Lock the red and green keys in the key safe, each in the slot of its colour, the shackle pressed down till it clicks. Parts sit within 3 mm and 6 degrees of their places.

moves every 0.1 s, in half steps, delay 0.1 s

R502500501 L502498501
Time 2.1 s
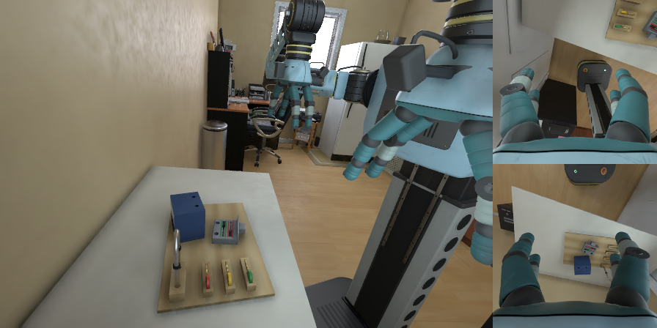C523 R529527398500600500535500406111t519434631i519566631m481566631r481434631e528505466 L544526301500600500465500594112t519566631i519434631m481434631r481566631e609503276

B502496495
B505485484
B510470468
B514457454
R494502517 B517447444
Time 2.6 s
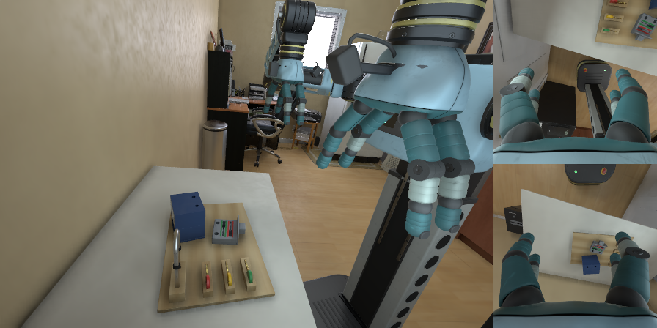C523 R525527409500600501529501404111t519434631i519566631m481566631r481434631e527505476 L534526311500600501471499596112t519566631i519434631m481434631r481566631e599503283

L498498511 B517443439
B517443440
B516449446
B513460456
B508474470
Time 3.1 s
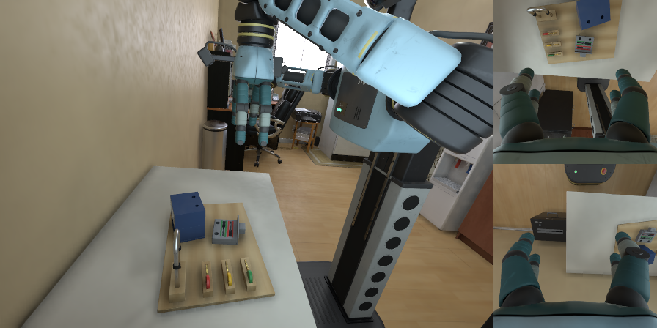C523 R511527457500600500509500400111t519434631i519566631m481566631r481434631e528505520 L500525360500600500491500600112t519566631i519434631m481434631r481566631e560503315

B504488487
hold
hold
hold
hold
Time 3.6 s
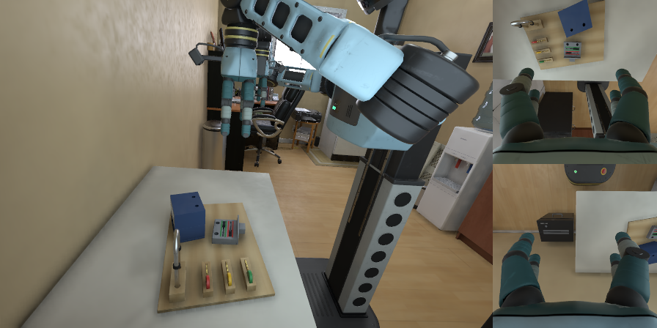C523 R511527463500600500505500400111t519434631i519566631m481566631r481434631e530505530 L496526366500600500495500600112t519566631i519434631m481434631r481566631e551503325

hold
hold
hold
hold
L493516500499494502500t500495500i500505500m500505500r500495500e500500500
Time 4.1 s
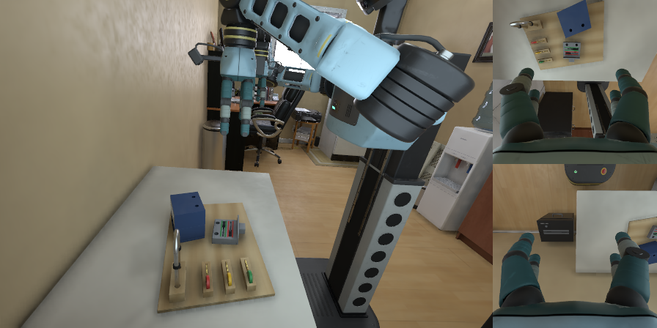C523 R511527464500600500505500400111t519434631i519566631m481566631r481434631e530505530 L496526367500600500495500600112t519566631i519434631m481434631r481566631e551503325

L478538501501488503500e500498500
L460572501500480504500t500495500i500505500m500505500r500495500e499494502
L443600497500476504500t500497501i500505502m500505502r500495502e495510504
L430622494499472506500t500490502i500515503m500515503r500485503e485526512
L424632493499472509500t500497501i500504501m500504501r500496501e478540519
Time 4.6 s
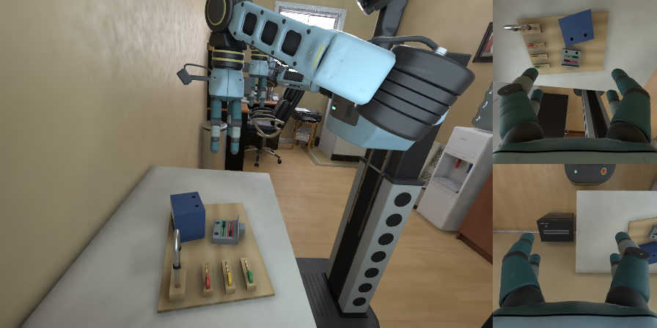C523 R511527465500600500505500400111t519434631i519566631m481566631r481434631e530505530 L489537367499600500484500599103t519560632i519441632m481441632r481559632e551503325

L426630494499472509500t500494501i500509501m500509501r500491501e476538523
L434620496499476509500t500505499i500493498m500493498r500507498e473542528
L446602497497478508500i500493498m500493498r500507498e476536527
L457586497497482508500t500505498e481530523
L471564498499484506500
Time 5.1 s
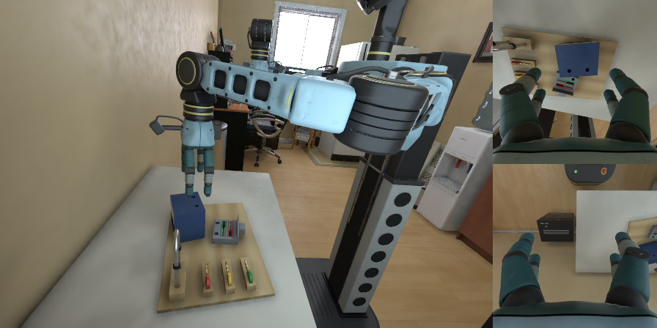C523 R511527464500600500505500400111t519434631i519566631m481566631r481434631e530505530 L475561366496600498467500595100t519559632i519443632m481443632r481558632e546510330

L481546500499488506500
L490526501500492504500
hold
hold
hold
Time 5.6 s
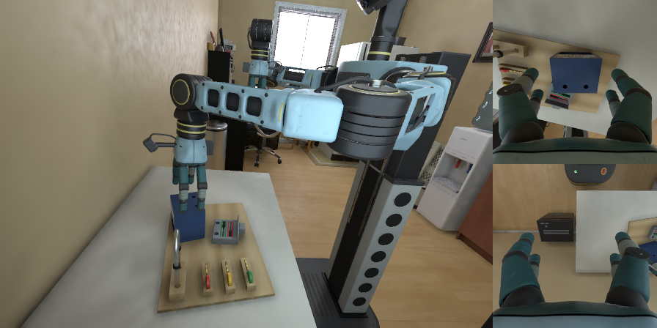C523 R511527464500600500505500400111t519434631i519566631m481566631r481434631e530505530 L472569366494600497461500592103t519560631i519440631m481440631r481560631e544513332

hold
hold
hold
L504498500
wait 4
L501508503
L501520503
